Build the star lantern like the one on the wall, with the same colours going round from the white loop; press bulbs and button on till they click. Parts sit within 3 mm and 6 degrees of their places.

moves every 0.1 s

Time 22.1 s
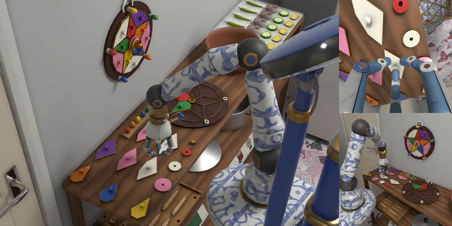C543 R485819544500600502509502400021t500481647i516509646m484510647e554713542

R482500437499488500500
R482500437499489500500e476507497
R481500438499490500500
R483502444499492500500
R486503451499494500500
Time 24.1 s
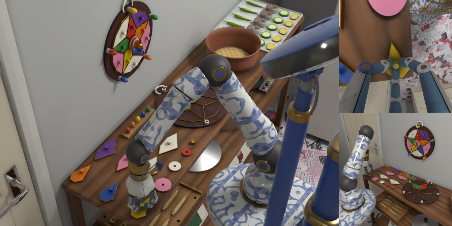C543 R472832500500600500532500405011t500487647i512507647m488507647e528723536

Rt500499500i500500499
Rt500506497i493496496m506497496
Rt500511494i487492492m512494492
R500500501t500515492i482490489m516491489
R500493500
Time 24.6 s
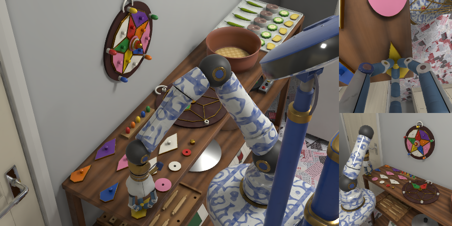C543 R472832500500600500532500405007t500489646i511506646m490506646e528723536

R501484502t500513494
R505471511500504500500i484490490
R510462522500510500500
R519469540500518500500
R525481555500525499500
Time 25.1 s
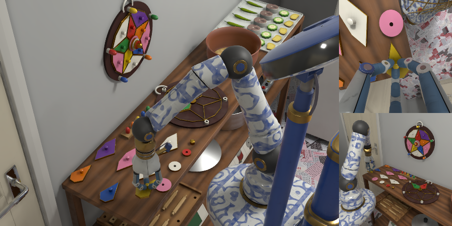C543 R478818513499600500512500401007t500489646i511506646m490506646e542715536

R528492562500530499500
R529498564500534499500
R530500565500538500500
R529500564500540499500
R529500563501541499500
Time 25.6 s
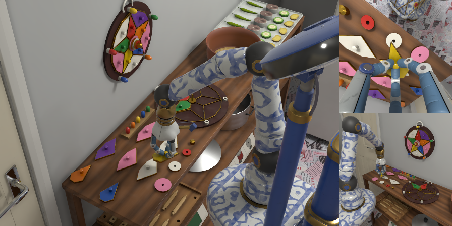C543 R493816547500600499448499415007t500489646i511506646m490506646e559709532

R529500563501541499500
R529500564501542499500
R529500564501542499500
R529500564501541499500
R528500563501538499500
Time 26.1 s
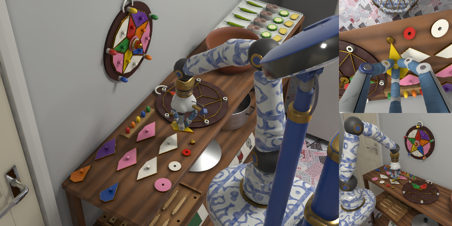C543 R509816581500600499403500475007t500489646i511506646m490506646e563710537

R528501564501536499500
R529501563501532499500e505510531
R527502559501527499500
R523503552501521500500
R516503537501514500500
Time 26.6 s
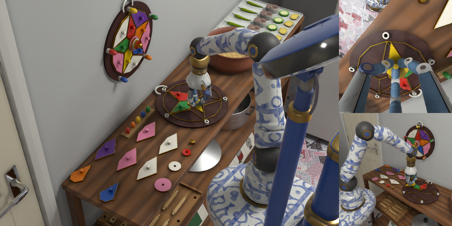C543 R524817612500600499403500526007t500489646i511506646m490506646e565715553

R510502523501508500500
R504501511
hold
hold
hold
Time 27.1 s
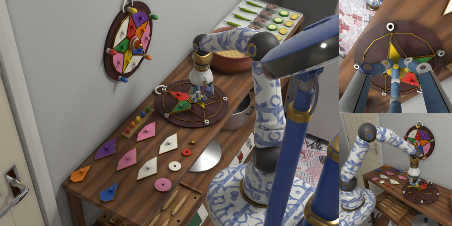C543 R525818616500600500405500530007t500489646i511506646m490506646e566717556

R500510498500501498500
R501520497500502498500
R501523498501502499500
R501519500
R500514499
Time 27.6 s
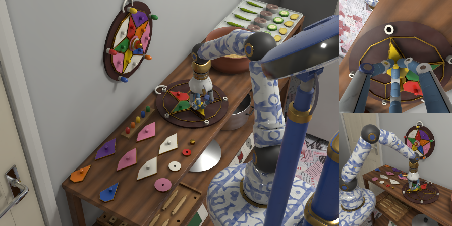C543 R526827615502600501405502532007t500489646i511506646m490506646e564719559

R500510500t500513493i485489490m515491491
R500506500
R500504500t500510495i488491493m511493493
Rt500503498i496497498m504498498
Rt500499500i500501500m499500500
R500499500t500499500i501501500m499501500
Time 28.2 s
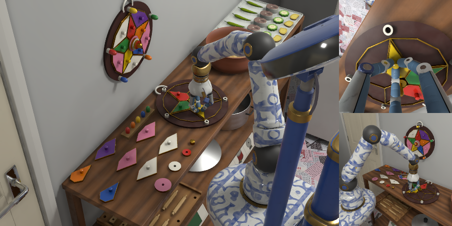C543 R526830615502600501405501532008t500488647i511506646m490506646e563720561

Rt500498500i502501500m499501500
R500498500t500498500i502501500m498501500
Rt500494500i504503500m495502500
R500498500t500495500i504502500
Ri503501500
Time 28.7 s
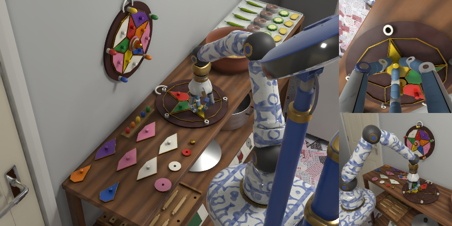C543 R526829615502600501405501532019t500482647i515509647m485508646e563720560

Rm498501500
hold
R500499500
R500493500
R498485497
R488479485499501499500
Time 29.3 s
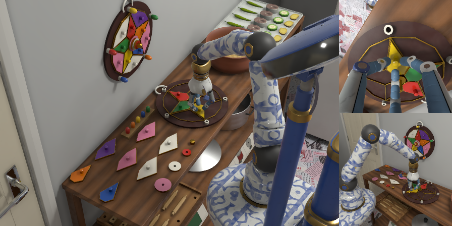C543 R525826615502600501405501532022t500481647i516509647m484509647e564719558

R477479472
R466484459500502500500
R461492451500503500500
R458497449499503500500
R457500449499503501500
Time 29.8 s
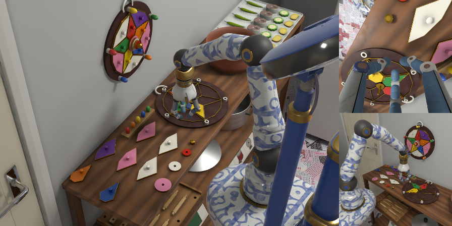C543 R507819593502600501407502536022t500481647i516509647m483509647e558714547

R458500448500503501500
R458500447500504501500
R457500448499504500500
R457500448499504500500e481505496
R458500448499504501500
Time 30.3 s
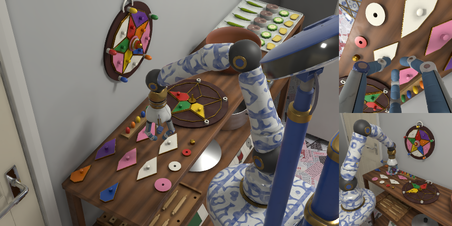C543 R486819567502600501409502542022t500481647i517509647m483509647e549715541

R458500449499504501500
R458500449499504501500
R457500448500504501500
R457500448500503501500
R458501449500503501500
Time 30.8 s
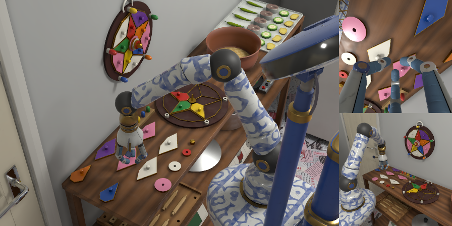C543 R461819536501600501413501549022t500481647i517509647m483509647e533720537

R462502453
R467503459499502501500
R476503471
R485502483
R493500493500500501500
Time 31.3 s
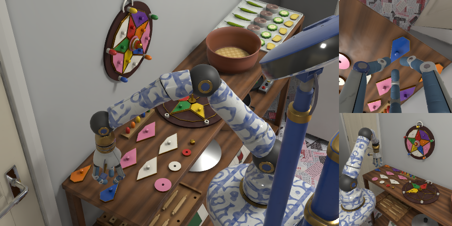C543 R446820518501600500415501552022t500481647i517509647m483509647e520728530

hold
hold
R501500500
R501502500
R500511500
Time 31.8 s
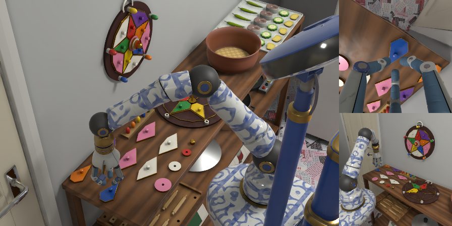C543 R445820517500600500415500552022t500481647i517509647m483509647e519728530

R499520501
R499522501
R500520500t500503500i497499500m502499500e494508505
R501516500t500505500i495498500m504498500
R500510500t500505500m504498500
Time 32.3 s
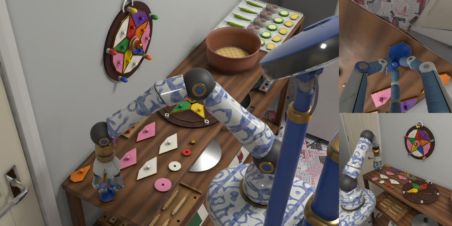C543 R445831517500600500415500552020t500482647i516509647m484509647e516732532

R500505500t500505500i495497500m505498500
Rt500505500i495497500m505498500
Rt500501500m504498500
Rt500503498i497498498m503498498
Rt500508496i491495495m509495495
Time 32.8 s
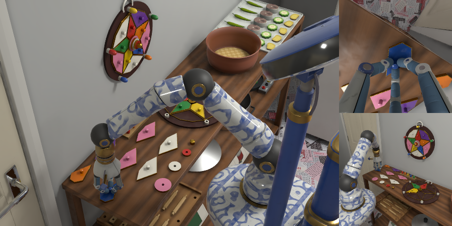C543 R445832517500600500414500552010t500486647i511506647m488507647e515733532

Rt500513493i486492490m514492490
R500499500t500514493i484491490m516491490
R500493500
R501485501
R506473507500501500500
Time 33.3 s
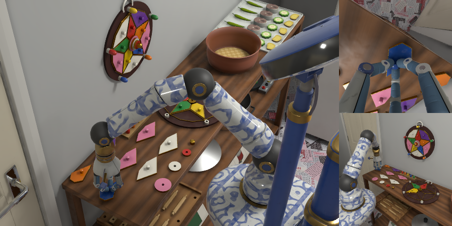C543 R445829517500600500415500552007t500488646i509506646m489506646e517732532

R512465516500503500500
R524469531500506500500
R534481543500508500500
R540491550500510499500
R541497552500511499500
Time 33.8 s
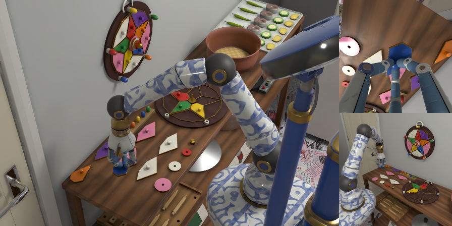C543 R459817535499600500421500561007t500488646i509506646m489506646e533720535

R541499553500512499500
R541500552500513499500
R540500551500514499500
R541500552500515500500
R541500552501515500500
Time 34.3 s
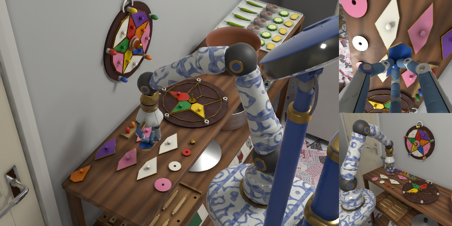C543 R481817563499600499439500579007t500488646i509506646m489506646e547714538

R540500551501515499500
R540500551500515499500
R541499552500514499500m515490490
R540499551501514499500e513501515
R540500551501514499500
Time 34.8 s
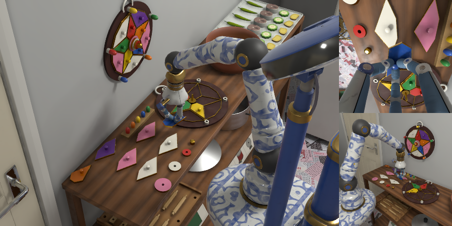C543 R503817591500600500462500593007t500488646i509506646m489506646e555714544

R540500552500514500500
R540500552500513500500
R540500551501511500500
R540501550501510499500
R536502546501509499500
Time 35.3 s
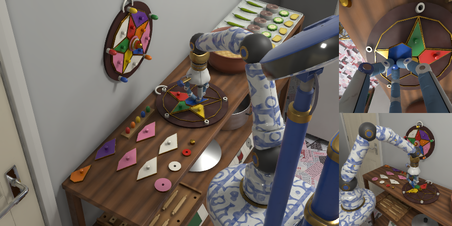C543 R525817618500600499484501599007t500488646i509506646m489506646e560718555

R531503540501507500500
R522503528501504500500
R513502517
R505501507
hold
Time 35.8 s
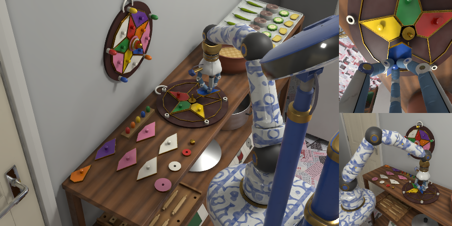C543 R535818632500600500491500600007t500488646i509506646m489506646e562722563

hold
hold
R500499500500501500500m514489491
R500501500
R500509499
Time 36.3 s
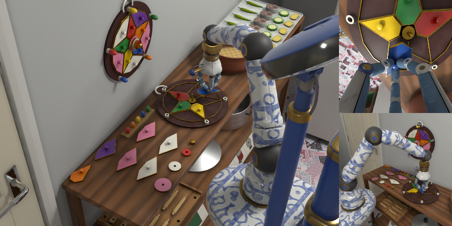C543 R535818632500600500492500600007t500488646i509506646m489506646e562722563

R500518499501501500500
R501521499
R501519499
R500514500
R500509500
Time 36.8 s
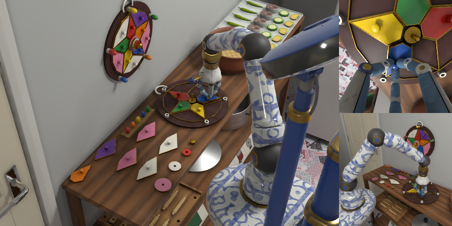C543 R536828632500600501493499600007t500488646i509506646m489506646e561724566

R500506500
R500504500t500510495i489493493m511492493
Rt500503499i496498498m504497498
Rt500499500i501500500m499500500
R500499500t500498500i501501500m499501500
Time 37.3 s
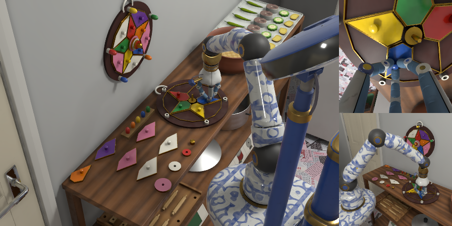C543 R536830632500600501493499600009t500488647i510506646m488507646e561725566

Rt500498500i501501500m499501500
R500498500t500498500i502501500m498501500
R500497500t500495500i505502500m496502500
Rt500496500m496502500
Ri504502500m498501500
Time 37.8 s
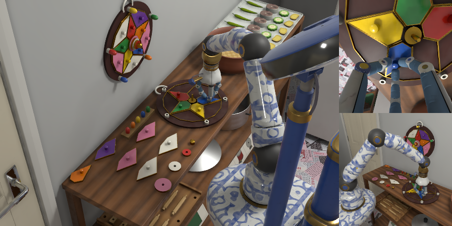C543 R536829632500600501493499600018t500482647i514508646m485509646e561725566

Rt500499500m499501500
hold
R500499499
R500492499
R497484497
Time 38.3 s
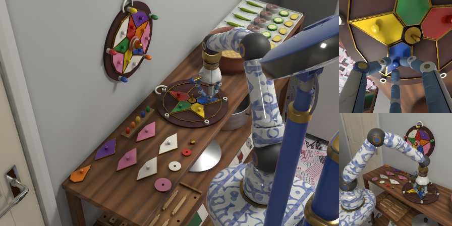C543 R535826631500600501493499600021t500481647i516509646m484509647e561724565

R483479486501498500500
R468479474501495500500
R457485463501492500500
R450493457501490500500
R446498455502489500500
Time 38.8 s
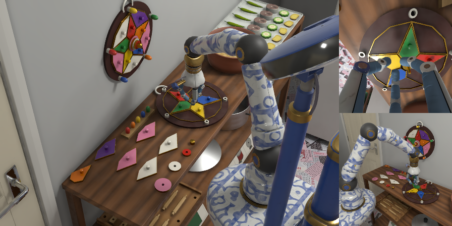C543 R515819614500600504480496598021t500481647i516509646m484509647e556718554

R446499454502488501500
R447499455502486501500e488497486
R447500454503485501500e487499489
R447500455503485502500
R446500454502484502500
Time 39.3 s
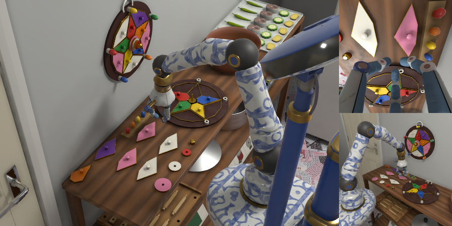C543 R485819590496600509455490589021t500481647i516509646m484509647e548717546

R446500454502484502500
R447500455502484503500
R448500455502484503500
R447500455502484503500
R447500455502485503500
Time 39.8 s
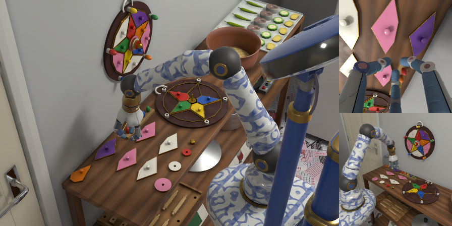C543 R456819565490599511431485571021t500481647i516509646m484509647e535721542

R446500455502486503500
R447500455502487503500
R448501456501488503500
R451502459501490502500
R456503463501492502500
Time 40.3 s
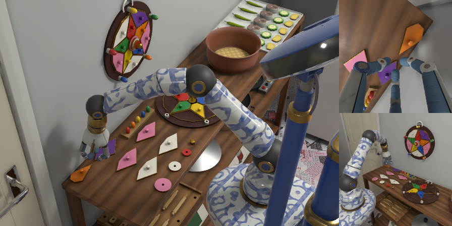C543 R428819541485598511418481554021t500481647i516509646m484509647e517732535

R469503474501495502500
R481502485500497502500
R491501494
hold
hold
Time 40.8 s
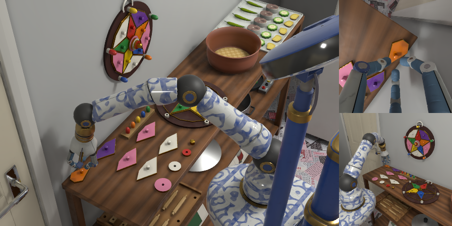C543 R421820535482598511416479551021t500481647i516509646m484509647e510738532

hold
hold
R499511503
R497521504
R496524504e492512506
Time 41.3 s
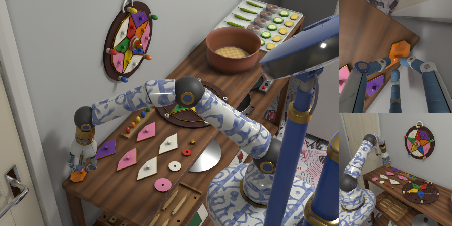C543 R420826536482598511416479551021t500481647i516509646m484509647e509740532

R496520503t500503500i498499500m502499500
R497515502t500505500i496498500m504498500
R498511501t500505500
R500505501t500505500i496497500m504497500
Rt500504501i496497500m504497500
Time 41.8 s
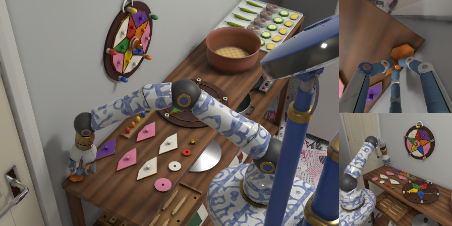C543 R419832537482598511416479551011t500489646i513508647m487507647e506744534

R500502500t500503501i500500499m500499500
Rt500503501i500500499m500501499
hold
Rt500502499i491495497m509495496
R500500500t500505496i484492492m515491492
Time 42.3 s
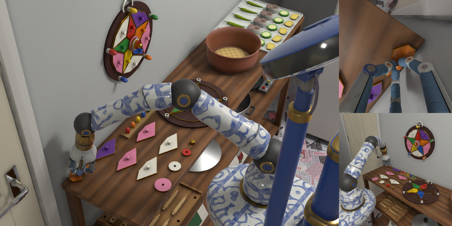C543 R419832537482598511416479551006t500495645i513506647m488507646e506744534

R500493500t500508494i480490489m520488489
R501484501i482492490m518491490
R507471507m517494491
R515463516500499500500i487493492m513494492
R529469531500497500500
